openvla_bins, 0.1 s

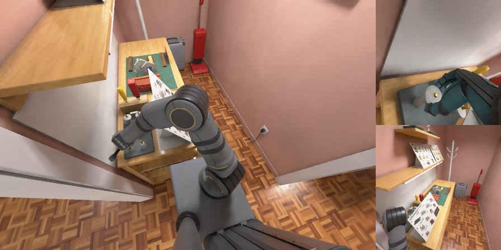R -324 102 660, 0 54 84, -72 -59 37, 39, tips 13 12 105, 19 64 106, 3 64 105. Base. Head -15 58. Camera 715, 0 -53 -85

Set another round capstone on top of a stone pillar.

128 129 130 128 128 128 76 128 128 128 128 128 128 128 128 128 128 128 128 128 128
